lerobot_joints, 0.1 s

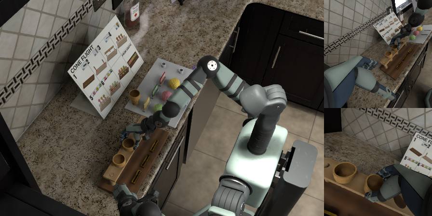R joints 122 7 66 98 50 14 20, 539 78 119, 7 44 -90, 99 -14 1, 50, tips 13 8 105, 18 70 105, 3 70 105, -10 64 103. L joints 167 81 57 107 84 -37 -63, 382 332 258, -14 -39 -91, -94 33 0, 81, tips 13 10 103, 18 -89 104, 3 -90 105, -11 -90 102. Torso joints 737. Base. Camera 64 819 1506, 25 -56 -79, -90 -43 2
{"right_j1.pos": 121.5, "right_j2.pos": 6.6, "right_j3.pos": 65.8, "right_j4.pos": 98.3, "right_j5.pos": 50.3, "right_j6.pos": 14.3, "right_j7.pos": 20.2, "right_grip.pos": 62, "right_thumb_x.pos": 12.7, "right_thumb_y.pos": 7.9, "right_thumb_z.pos": 104.9, "right_index_x.pos": 17.6, "right_index_y.pos": 70.2, "right_index_z.pos": 105.5, "right_middle_x.pos": 3.3, "right_middle_y.pos": 70.0, "right_middle_z.pos": 105.4, "right_ring_x.pos": -10.5, "right_ring_y.pos": 64.3, "right_ring_z.pos": 102.6, "left_j1.pos": 166.8, "left_j2.pos": 81.3, "left_j3.pos": 56.6, "left_j4.pos": 106.8, "left_j5.pos": 84.2, "left_j6.pos": -36.5, "left_j7.pos": -63.5, "left_grip.pos": 100, "left_thumb_x.pos": 12.6, "left_thumb_y.pos": 10.3, "left_thumb_z.pos": 103.3, "left_index_x.pos": 17.8, "left_index_y.pos": -89.0, "left_index_z.pos": 104.3, "left_middle_x.pos": 3.4, "left_middle_y.pos": -89.5, "left_middle_z.pos": 105.3, "left_ring_x.pos": -10.6, "left_ring_y.pos": -90.1, "left_ring_z.pos": 102.1, "t1.pos": 737.5, "forward.pos": 0.0, "left.pos": 0.0, "turn_left.pos": 0.0}

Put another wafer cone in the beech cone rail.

{"right_j1.pos": 121.6, "right_j2.pos": 6.6, "right_j3.pos": 65.8, "right_j4.pos": 98.3, "right_j5.pos": 50.3, "right_j6.pos": 14.3, "right_j7.pos": 20.2, "right_grip.pos": 68, "right_thumb_x.pos": 12.7, "right_thumb_y.pos": 4.9, "right_thumb_z.pos": 104.9, "right_index_x.pos": 17.6, "right_index_y.pos": 74.2, "right_index_z.pos": 105.5, "right_middle_x.pos": 3.3, "right_middle_y.pos": 72.9, "right_middle_z.pos": 105.4, "right_ring_x.pos": -10.5, "right_ring_y.pos": 68.3, "right_ring_z.pos": 102.5, "left_j1.pos": 166.8, "left_j2.pos": 81.3, "left_j3.pos": 56.6, "left_j4.pos": 106.8, "left_j5.pos": 84.2, "left_j6.pos": -36.5, "left_j7.pos": -63.5, "left_grip.pos": 100, "left_thumb_x.pos": 12.6, "left_thumb_y.pos": 10.3, "left_thumb_z.pos": 103.3, "left_index_x.pos": 17.8, "left_index_y.pos": -89.0, "left_index_z.pos": 104.3, "left_middle_x.pos": 3.4, "left_middle_y.pos": -89.5, "left_middle_z.pos": 105.3, "left_ring_x.pos": -10.6, "left_ring_y.pos": -90.1, "left_ring_z.pos": 102.1, "t1.pos": 737.5, "forward.pos": 0.0, "left.pos": 0.0, "turn_left.pos": 0.0}
